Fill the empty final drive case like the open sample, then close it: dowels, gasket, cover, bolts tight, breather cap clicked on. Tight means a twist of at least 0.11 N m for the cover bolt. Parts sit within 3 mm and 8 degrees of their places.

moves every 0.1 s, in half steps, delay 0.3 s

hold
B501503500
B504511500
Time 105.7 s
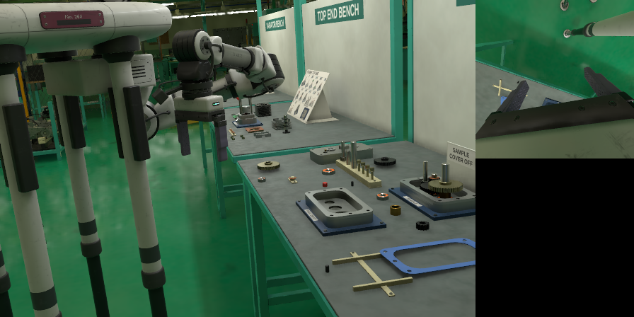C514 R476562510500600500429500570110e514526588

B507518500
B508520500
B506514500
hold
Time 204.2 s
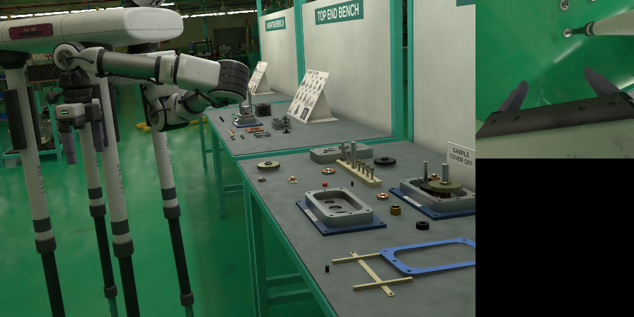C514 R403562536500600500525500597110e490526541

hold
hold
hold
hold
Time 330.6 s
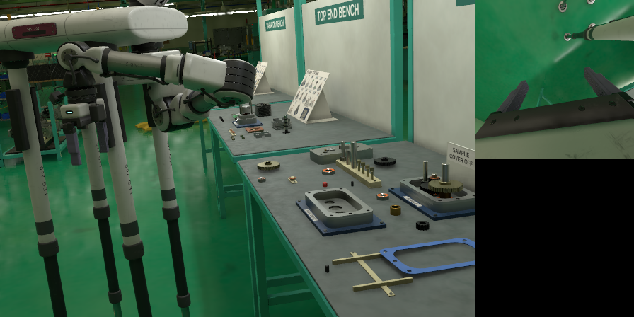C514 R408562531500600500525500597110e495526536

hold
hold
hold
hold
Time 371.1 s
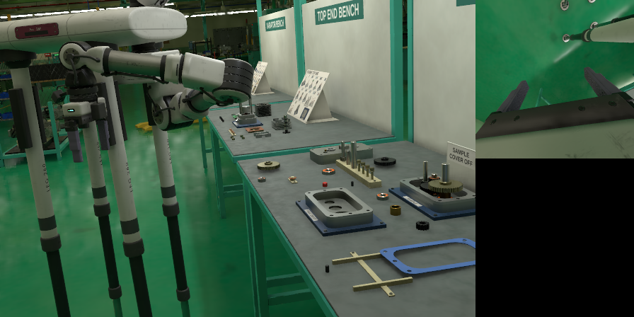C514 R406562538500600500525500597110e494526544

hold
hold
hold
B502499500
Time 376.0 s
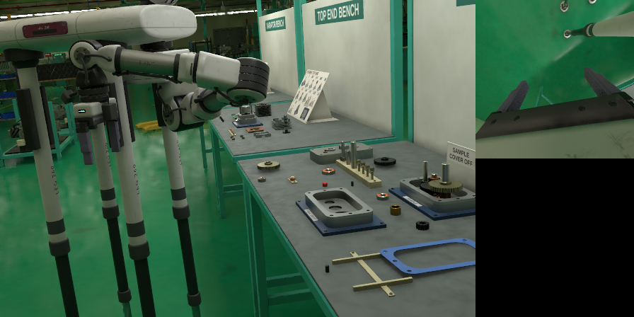C514 R417562528500600500525500597110e504526534

hold
hold
hold
hold
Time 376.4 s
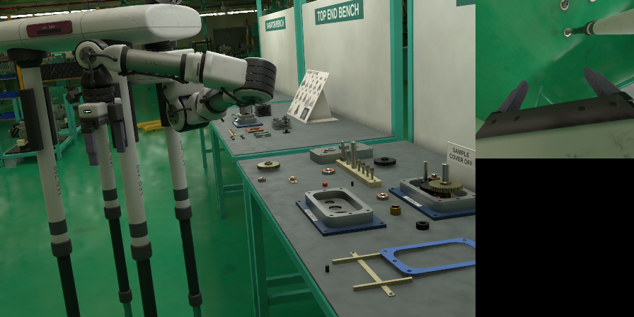C514 R419562527500600500525500597110e506526532

hold
hold
B496502500
B486505500
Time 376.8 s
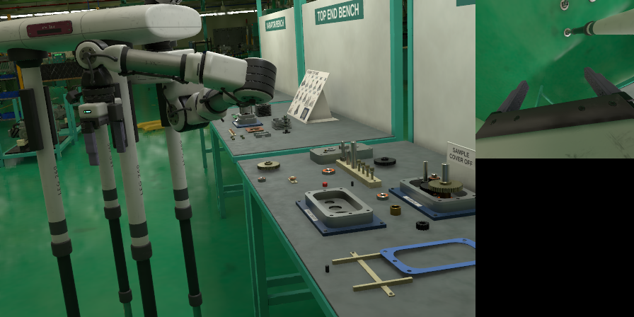C514 R419562527500600500525500597110e506526532

B478508500
B479508500
hold
hold
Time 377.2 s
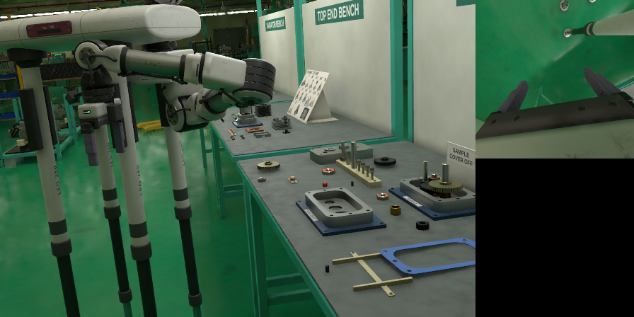C514 R416562529500600500525500597110e502526535

hold
hold
hold
hold
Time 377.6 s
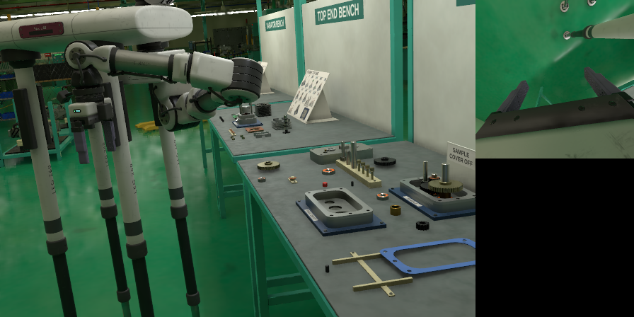C514 R412562532500600500525500597110e499526537

hold
hold
hold
B496502500
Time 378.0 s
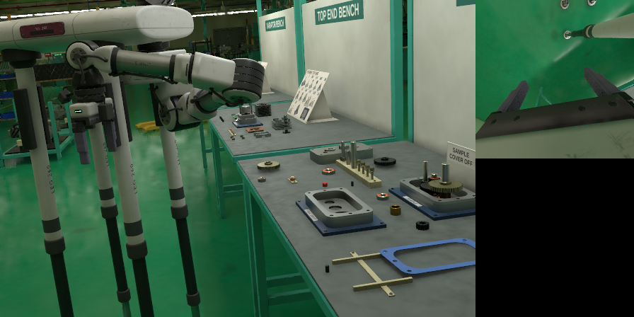C514 R413562531500600500525500597110e500526537

B487508500
B479512500
B479512500
hold
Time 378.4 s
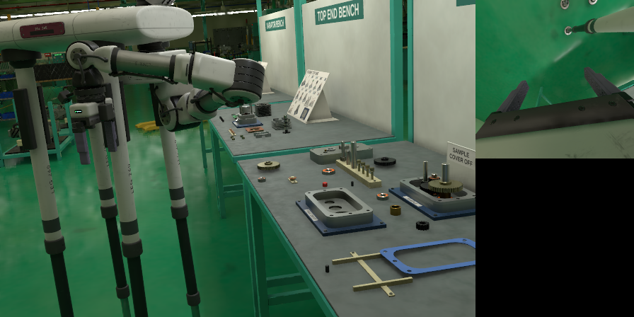C514 R412562532500600500525500597110e499526537

hold
hold
hold
hold
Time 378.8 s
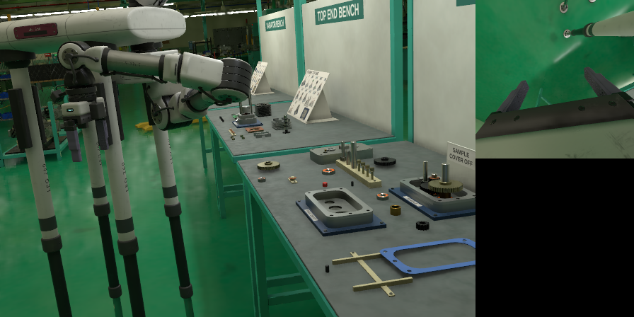C514 R405562539501600500525500597110e493526543

hold
hold
hold
hold
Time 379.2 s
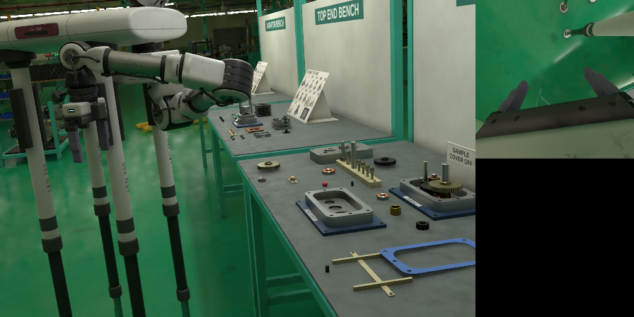C514 R406562538500600500525500597110e494526543

B504498500
B514493500
B522488500
B521488500
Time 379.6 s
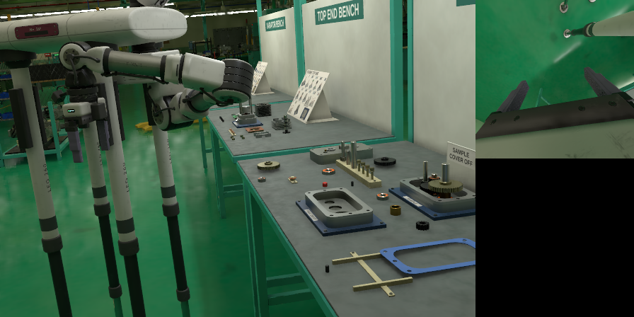C514 R406562538500600500525500597110e494526543

B511494500
hold
hold
hold
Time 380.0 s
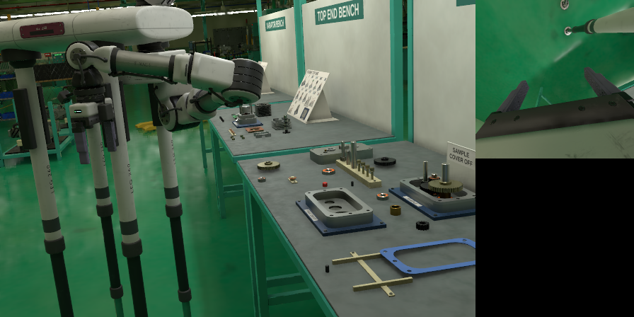C514 R413562531500600500525500597110e500526537

hold
hold
hold
hold
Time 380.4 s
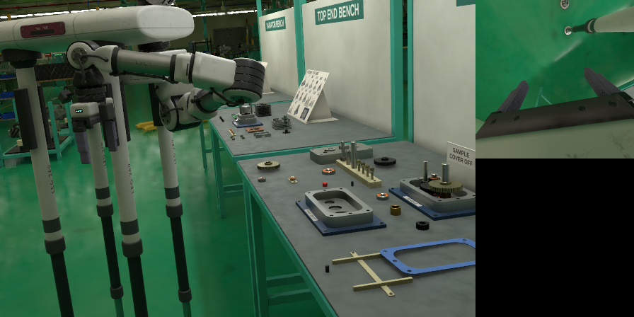C514 R413562532500600500525500597110e500526537

hold
B497502500
B488508500
B479514500
